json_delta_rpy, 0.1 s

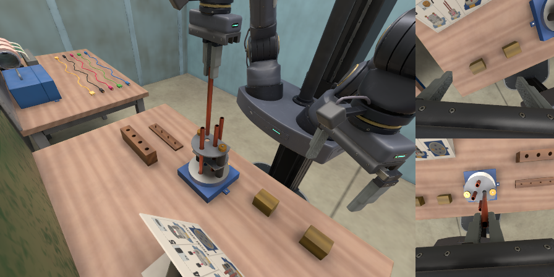R 441 10 377, 0 0 -100, 21 -98 0, 12. L 365 324 282, 0 0 -100, -34 -94 0, 110. Base. Camera 694 397 552, -43 -64 -64, -86 52 5

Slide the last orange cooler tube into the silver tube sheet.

{"right": {"position": {"x": -0.1, "y": 0.0, "z": -4.3}, "grip": 0.00}}
